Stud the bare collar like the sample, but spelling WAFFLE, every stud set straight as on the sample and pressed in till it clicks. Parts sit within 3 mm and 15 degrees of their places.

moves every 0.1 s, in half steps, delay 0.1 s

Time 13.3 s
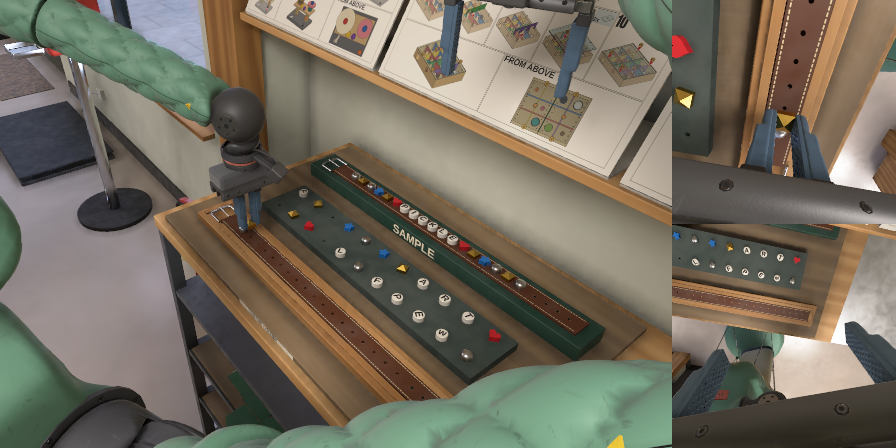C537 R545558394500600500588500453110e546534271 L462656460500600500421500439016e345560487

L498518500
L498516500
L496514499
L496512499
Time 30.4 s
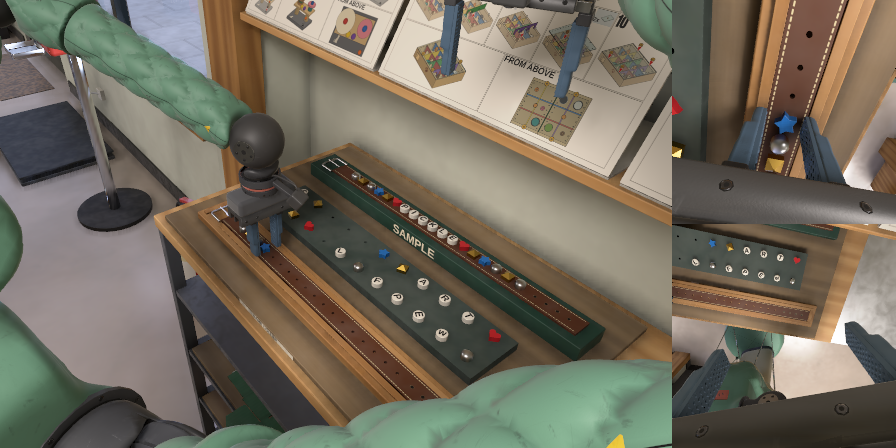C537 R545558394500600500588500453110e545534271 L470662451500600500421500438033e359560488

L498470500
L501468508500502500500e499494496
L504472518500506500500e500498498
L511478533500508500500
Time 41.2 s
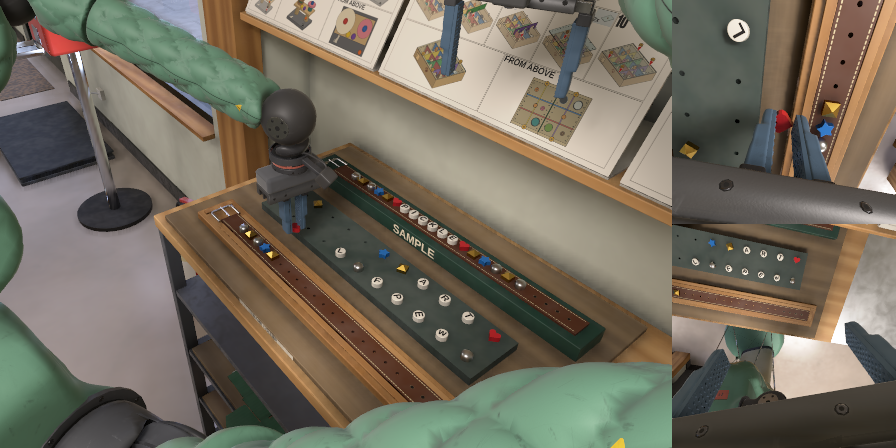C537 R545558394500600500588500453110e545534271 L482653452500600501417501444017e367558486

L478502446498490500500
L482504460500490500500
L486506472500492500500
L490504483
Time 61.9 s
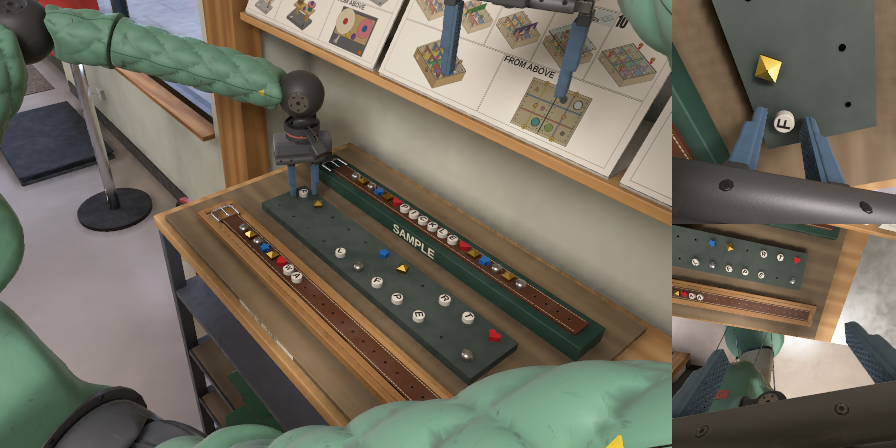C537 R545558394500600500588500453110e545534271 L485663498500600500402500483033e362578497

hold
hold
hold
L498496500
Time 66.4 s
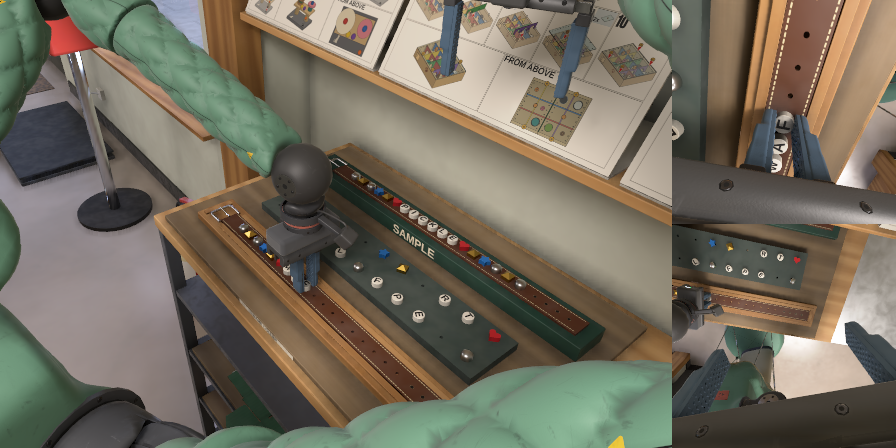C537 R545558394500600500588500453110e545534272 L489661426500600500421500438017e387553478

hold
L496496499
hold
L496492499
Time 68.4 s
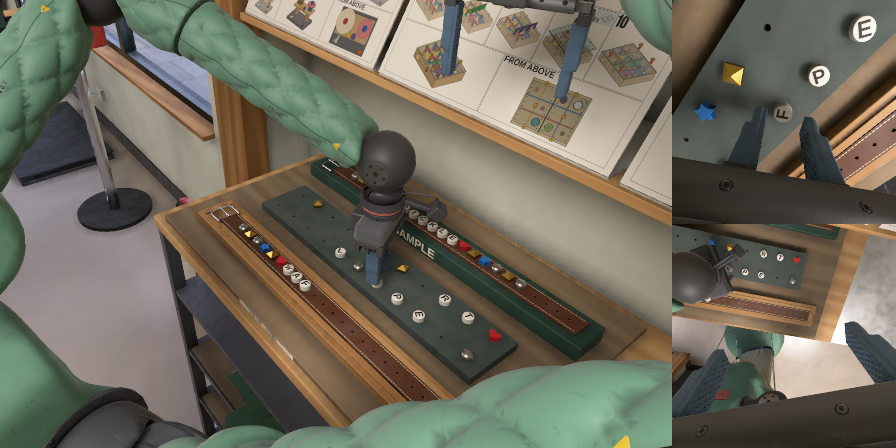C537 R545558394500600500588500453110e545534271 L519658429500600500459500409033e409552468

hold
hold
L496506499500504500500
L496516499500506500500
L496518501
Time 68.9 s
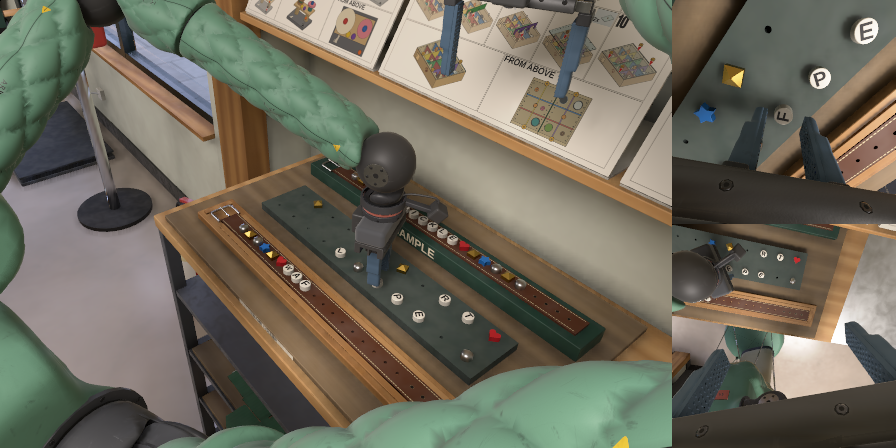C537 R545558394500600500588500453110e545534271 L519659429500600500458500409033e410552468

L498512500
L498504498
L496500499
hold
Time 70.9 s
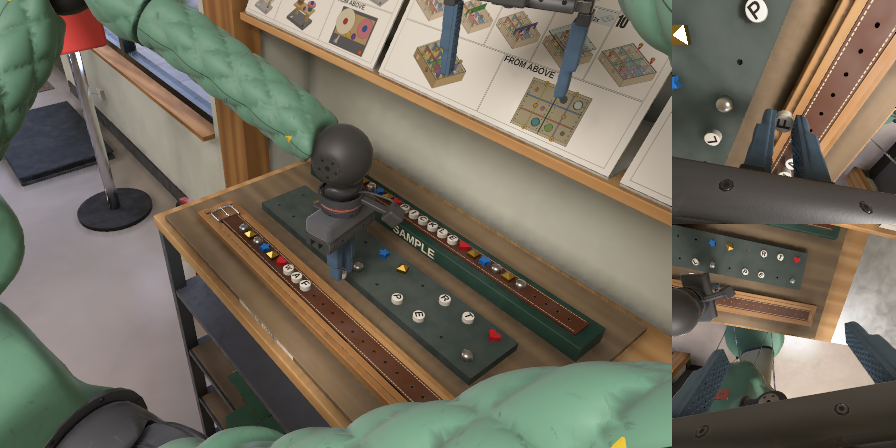C537 R545558394500600500588500453110e545534271 L502653424501600500434501425017e396549472

L453506484500524502500e482512517
L470506490500520500500e492516515
L481504495500512500500e498512512
Le505510507
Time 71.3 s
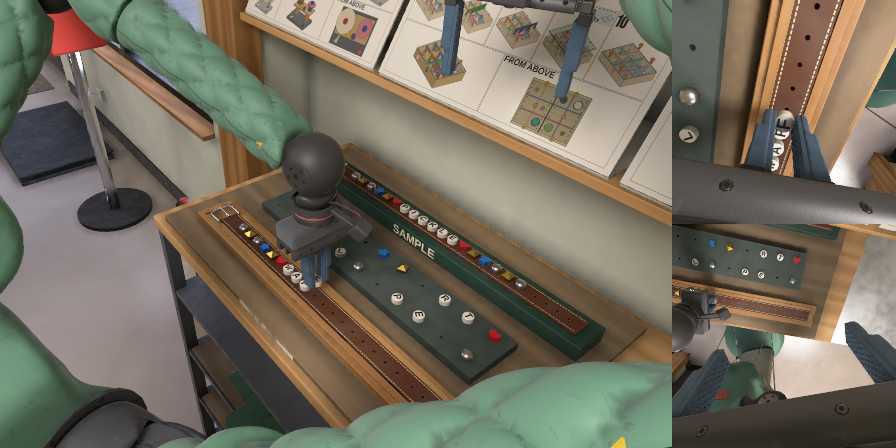C537 R545558394500600500588500453110e545534271 L493655421501600501422501437017e390550474

L496498499500502500500
hold
hold
L498508498
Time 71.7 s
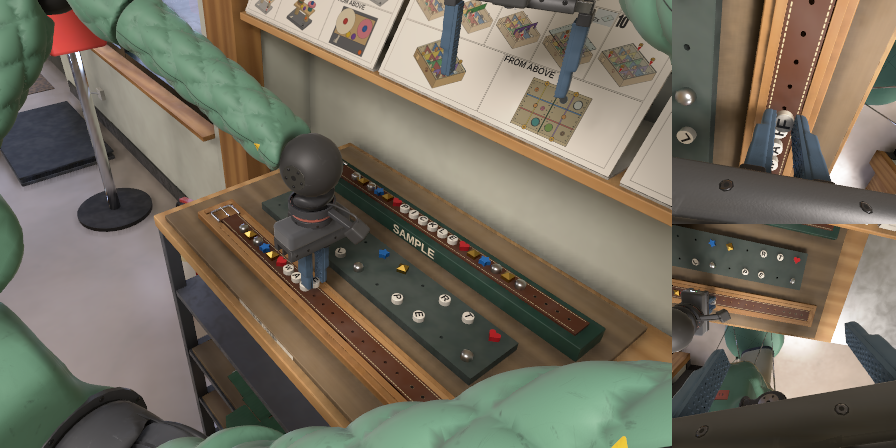C537 R545558394500600500588500453110e545534271 L493655421500600500421500438017e390550475

L498518498
L496522499
L496518501
L498514500
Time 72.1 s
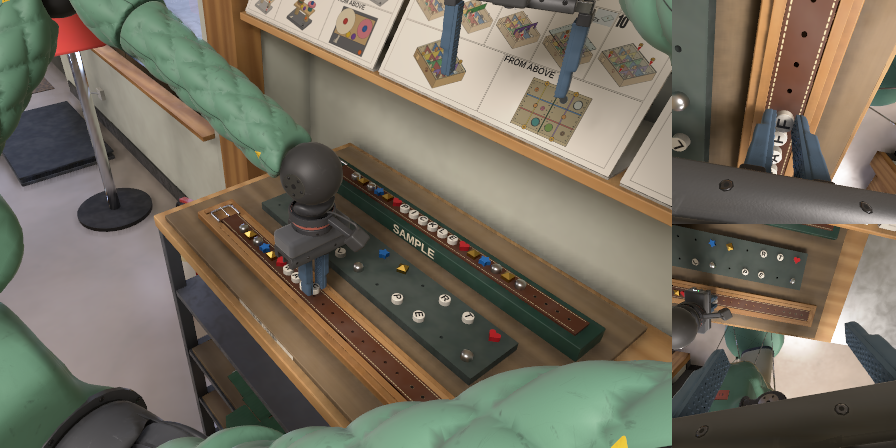C537 R545558394500600500588500453110e545534271 L493659421500600500421500438017e391552476

L498512498
L498512498e512508500
L498510498
L498512498
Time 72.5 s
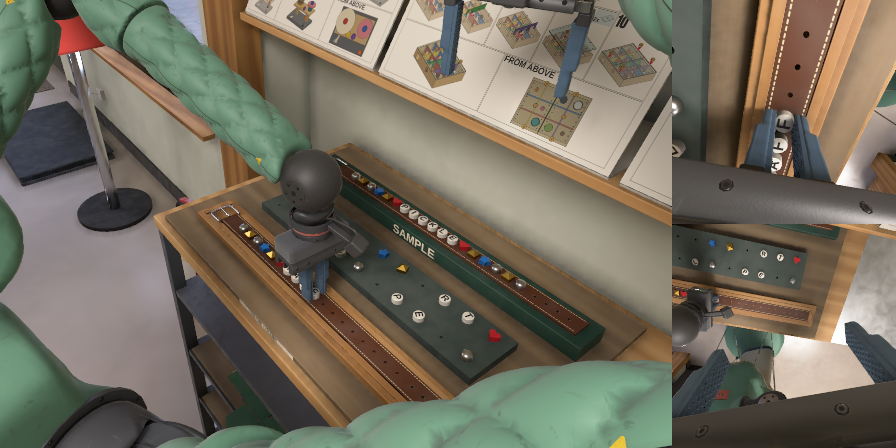C537 R545558394500600500588500453110e545534271 L493661421500600501421501438017e392552476

L498516500
hold
hold
L498506498
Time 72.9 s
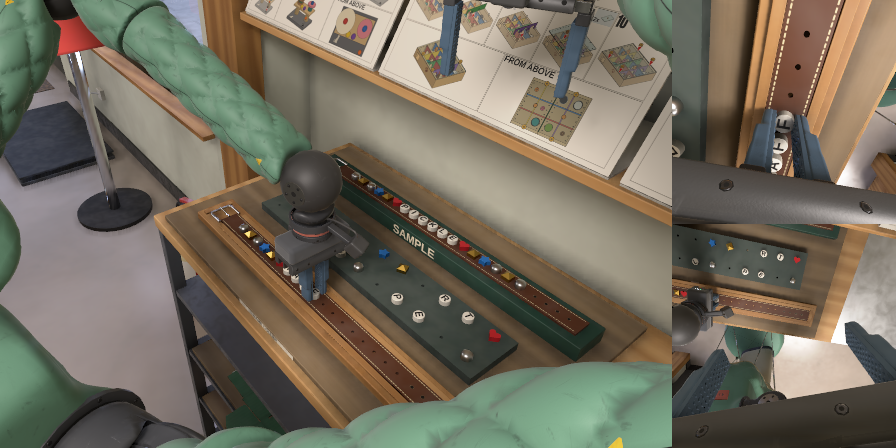C537 R545558394500600500588500453110e545534272 L493661421500600501421501438017e393552476

L498498498500500500516
hold
L498496498
L496494499
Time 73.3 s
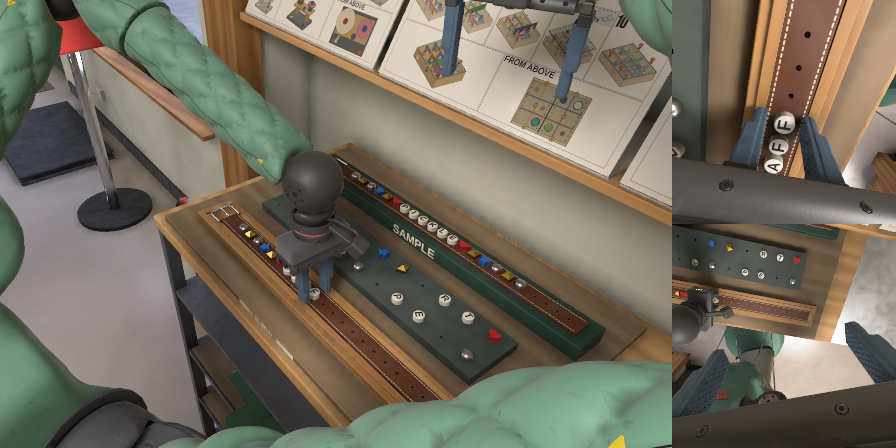C537 R545559394500600500588500453110e545534272 L493662421500600500421500439033e393553476

L496492499
L496484499
L498472502500498500500
L501468510500490500500
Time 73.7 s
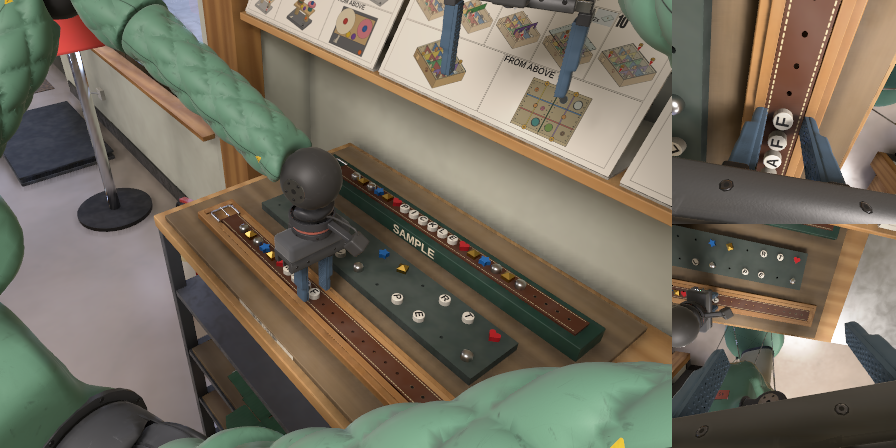C537 R545558394500600500588500453110e545534271 L493659421500600501421500438033e392552476

L504472518500482500500
L511480533500478500500e498496498
L517486548500474500500e500500502
L523490561500472500500e503508506
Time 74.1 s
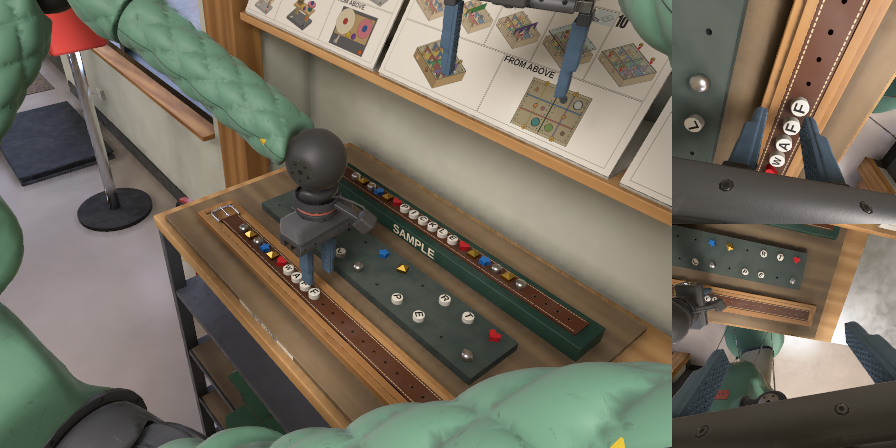C537 R545558394500600500588500453110e545534271 L495655426500600501430500429033e390550475

L526494569500470500500e505514509
L526498571500470500500e507514509
L523500563500472498500e511512507
L517508550502472498500
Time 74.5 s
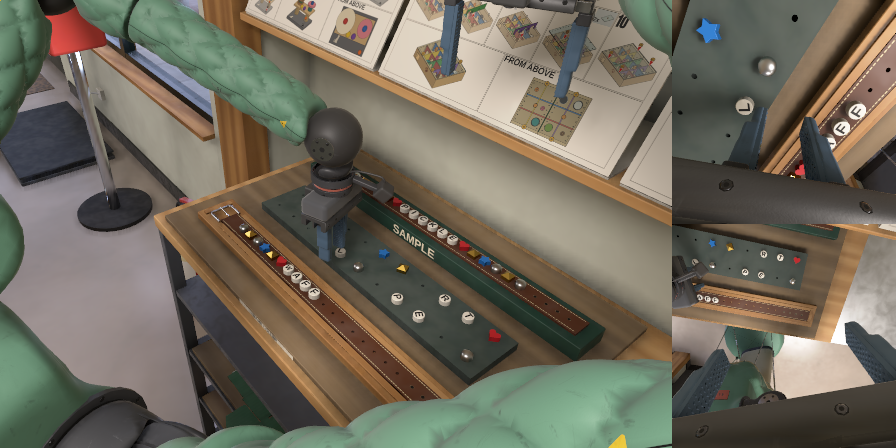C537 R545558394500600500588500453110e545534271 L501654441500600500447500415033e389551476

L513514539502472500500
L508518527500478500500
L504516516500484500500
L499508508
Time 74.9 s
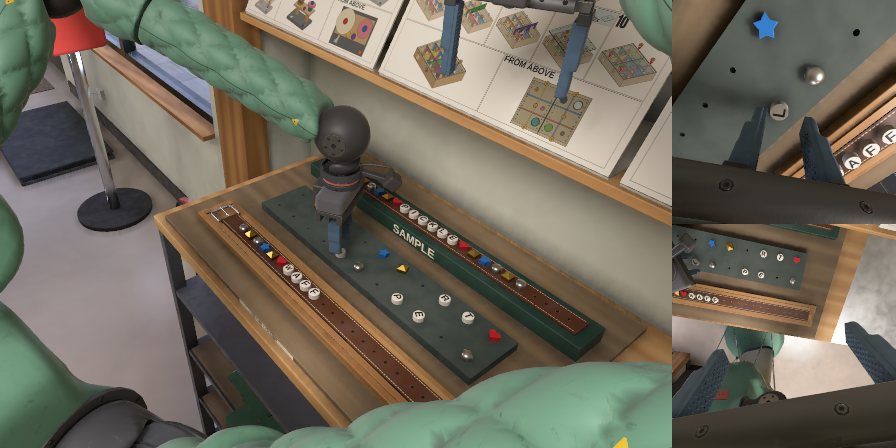C537 R545558394500600500588500453110e545534271 L504658448500600500463500407033e391552476

L498500500
hold
hold
L498506500
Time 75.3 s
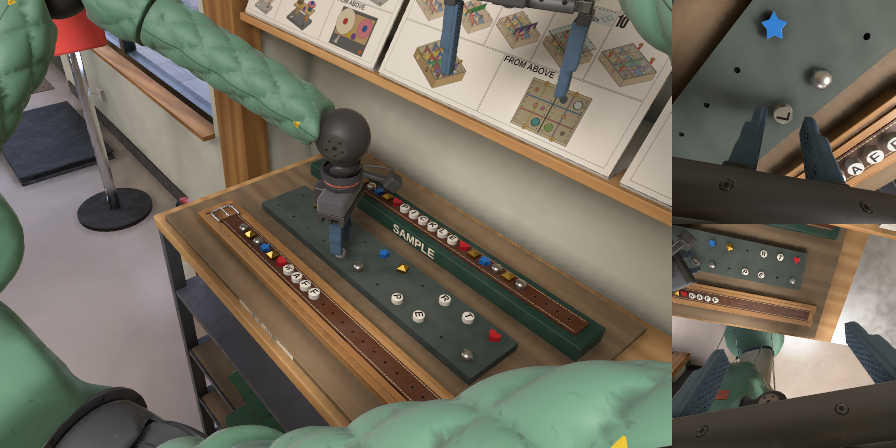C537 R545558394500600500588500453110e545534271 L504659449500600500465500406033e391552476

L498516500
L498518500
L498512500
hold
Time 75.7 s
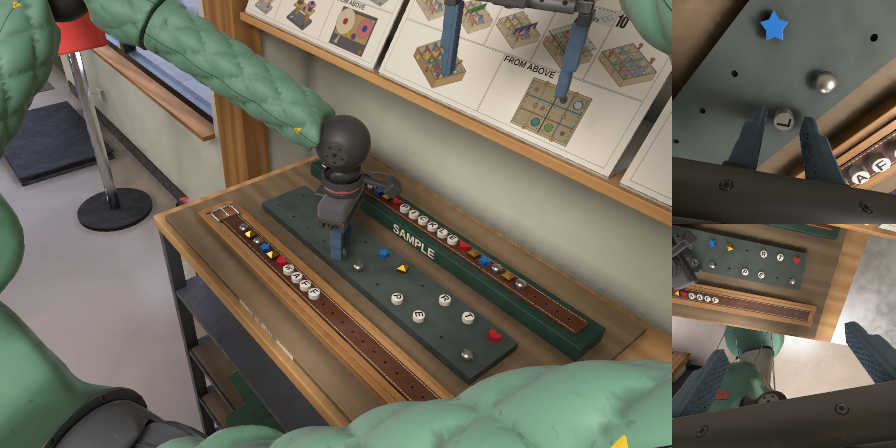C537 R545558394500600500588500453110e545534271 L504662449500600500465500406033e392553477

L496500499
L496498499500500500467
hold
hold
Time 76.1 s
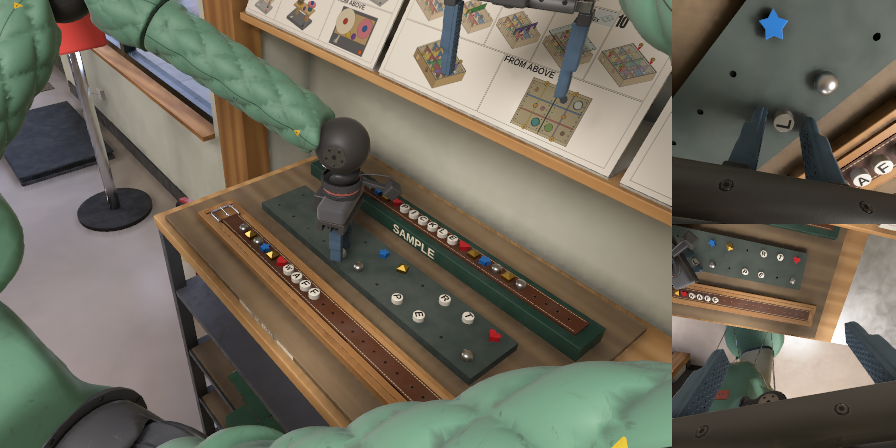C537 R545558394500600500588500453110e545534271 L504663449500600500465500406032e392554477

hold
L498494498
L498484498
L498470498
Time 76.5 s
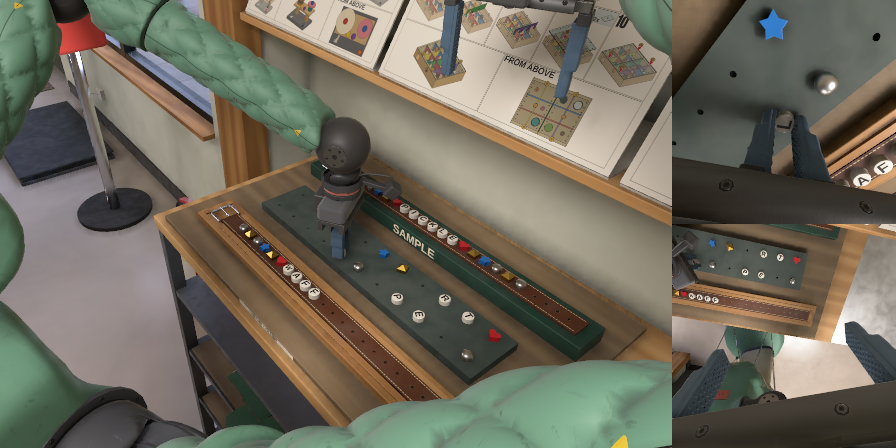C537 R545558394500600500588500453110e545534271 L504662449500600500465500406017e392554477

L495464491500508498500
L493462477500518498500e499494494
L488468457500524500500
L486474439500526500500
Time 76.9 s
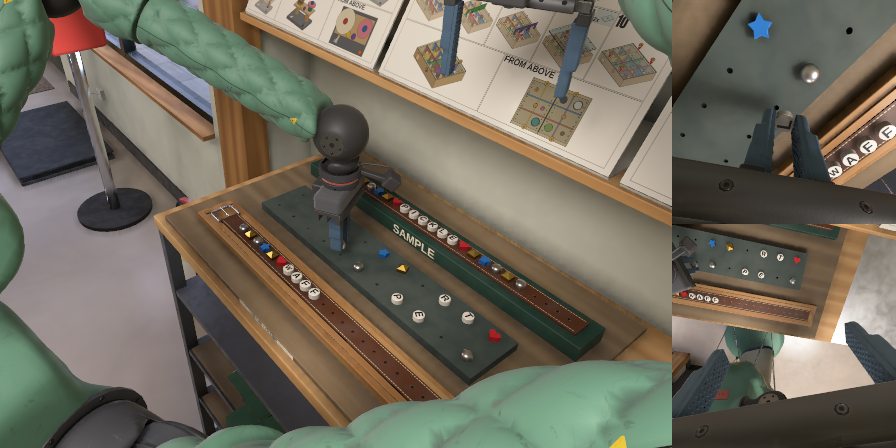C537 R545558394500600500588500453110e545534271 L503655446500600500458500409017e390552476

L481486424500528500500
L480494416500530500500
L478498416500530500500e525498490
L482498426500528500500e523498491
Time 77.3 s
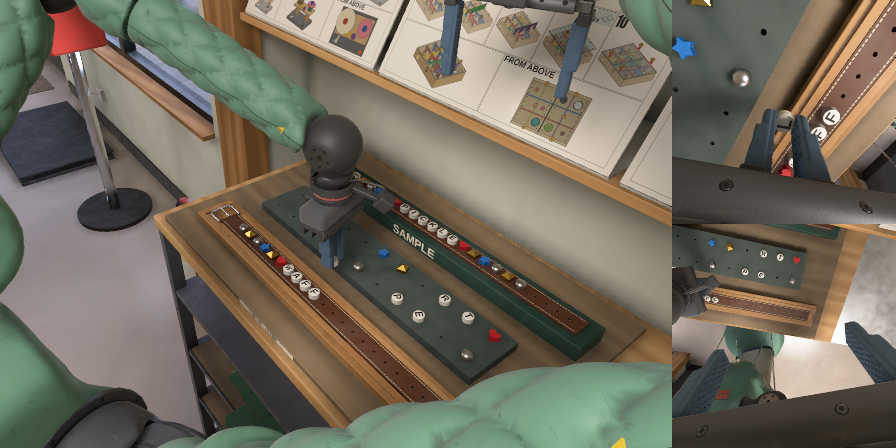C537 R545558394500600500588500453110e545534271 L500653430500600501440501420017e391549474

L483500436500528500500e524506497
L487504449498528500500e523516503
L489506467498522500500
L493506479500516500500
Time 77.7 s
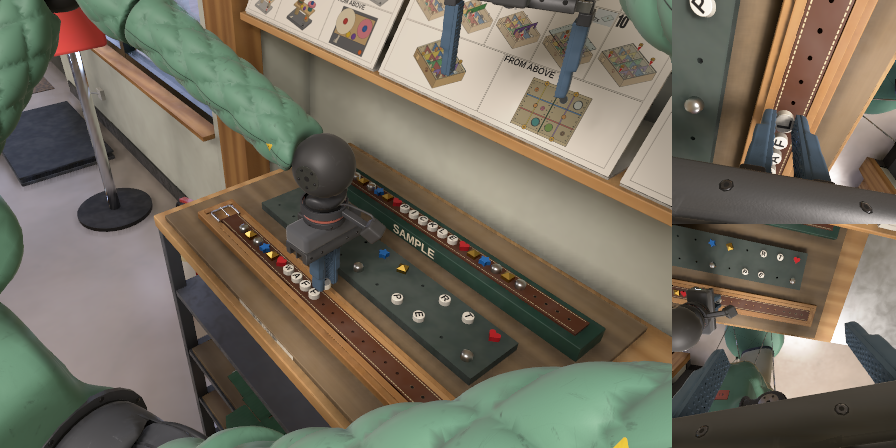C537 R545558394500600500588500453110e545534271 L497654418500600500425500434017e394548472

L494502489500510500500
hold
hold
L498498500
hold
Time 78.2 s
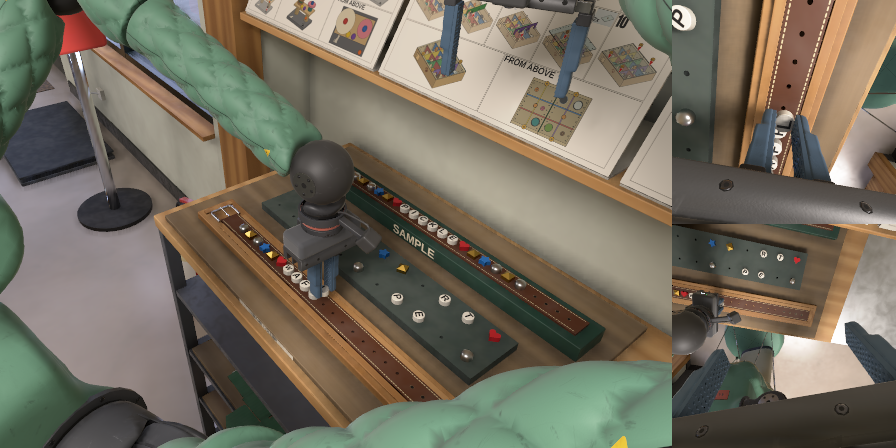C537 R545558394500600500588500453110e545534271 L497655416500600500421500439017e395550473

hold
L498508500
L498518500
L496522499
L498518498
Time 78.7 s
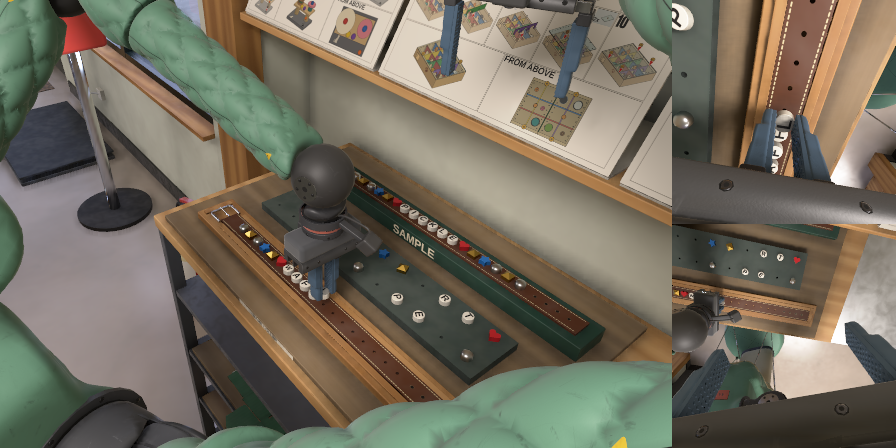C537 R545558394500600500588500453110e545534271 L497657416500600500421500439017e396551473

L498514498
L498512500
L498512500
L498510498
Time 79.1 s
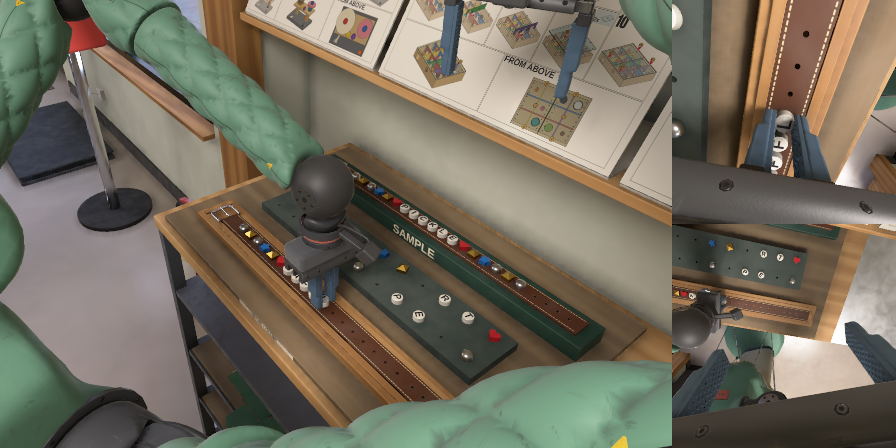C537 R545558394500600500588500453110e545534271 L497661416500600500421500439017e398552474

L498512498
L498514498
L498514500
hold
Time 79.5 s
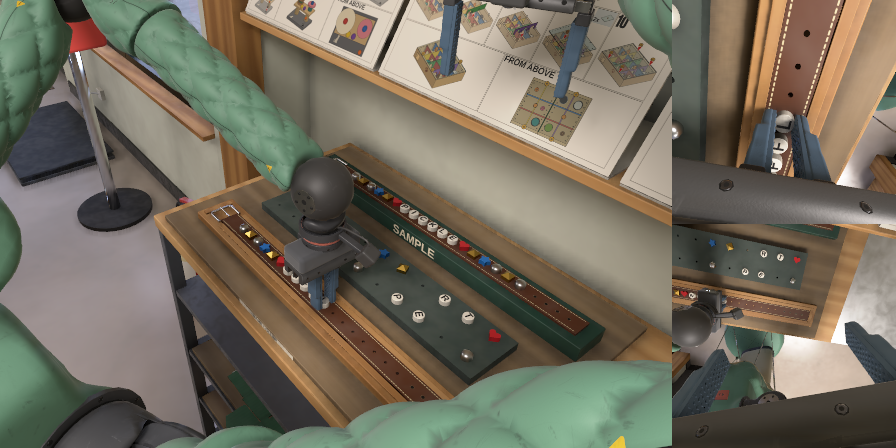C537 R545558394500600500588500453110e545534272 L497662416500600500421500439017e398553474

hold
L498506498
L498498498500500500516
hold
hold
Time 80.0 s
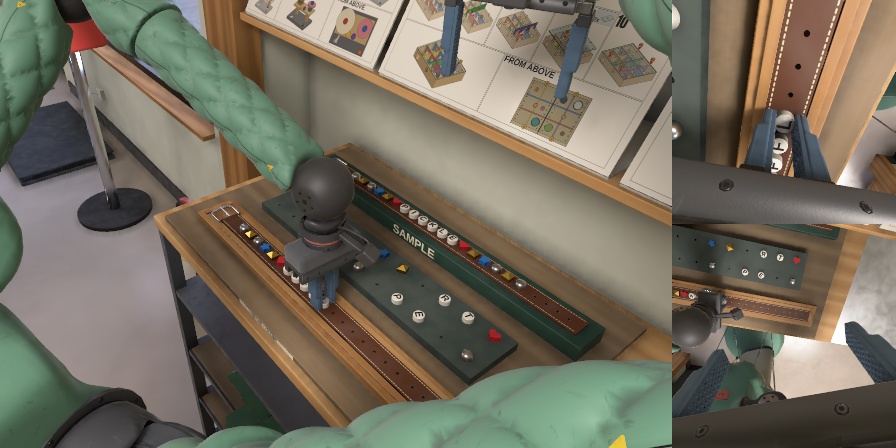C537 R545559394500600500588500453110e545534272 L497662416500600500421500439017e398553474

hold
L496494499
L496482501e500496498
L500472500
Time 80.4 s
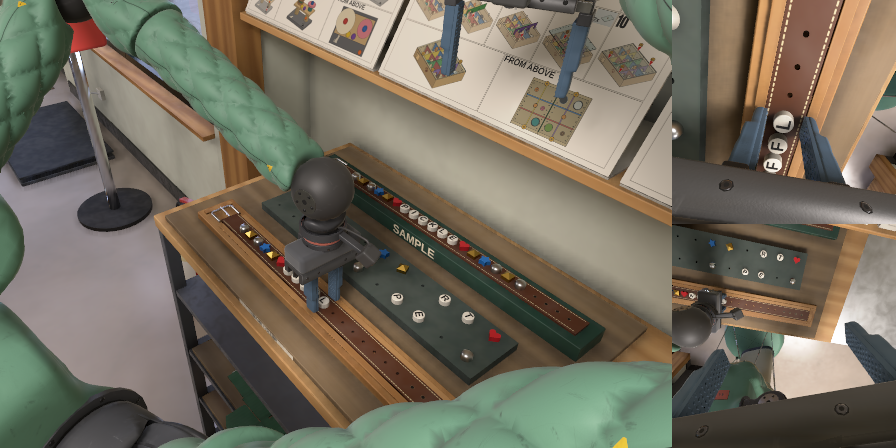C537 R545558394500600500588500453110e545534271 L497661416500600500421500439033e398553474

L510468497500508500500
L522470495500518500500
L543478492500526500500
L565484489500530500500
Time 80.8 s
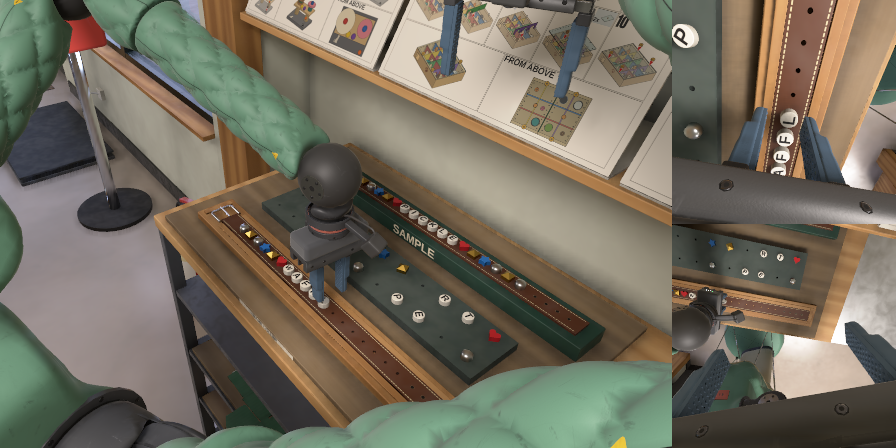C537 R545558394500600500588500453110e545534271 L500655415500600500416500446033e398552473

L583492485500530500500e575536488
L593496483500530498500e584536480
L590496481500530498500
L583498485500532498500
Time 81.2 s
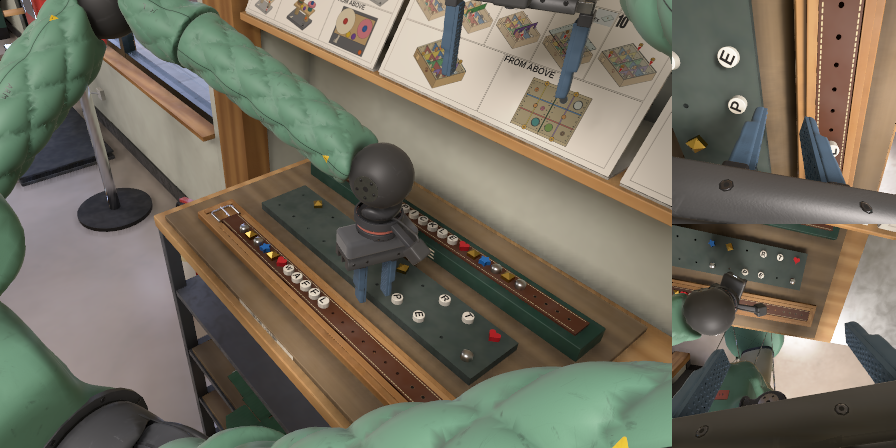C537 R545558394500600500588500453110e545534271 L519654412500600500406500466033e412558471

L565508489502532498500
L551516491502530498500
L533518491500524498500
L520516495500516500500
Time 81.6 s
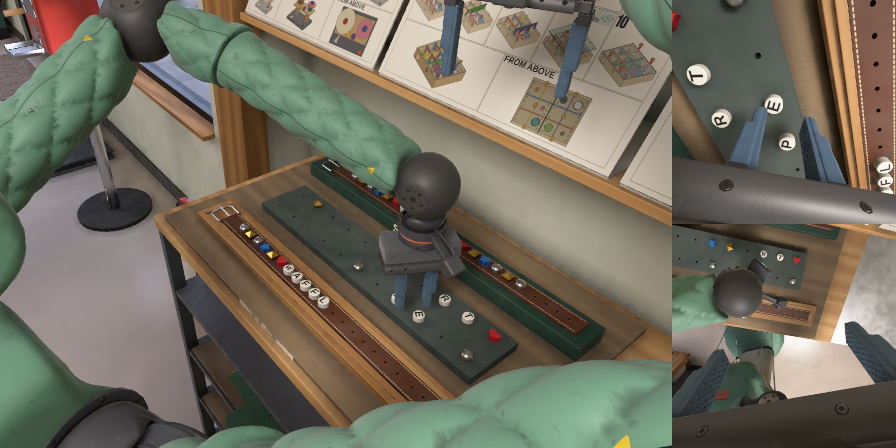C537 R545558394500600500588500453110e545534272 L533657410500600500401500488033e424566468

L508508497500508500500
hold
hold
L496498501
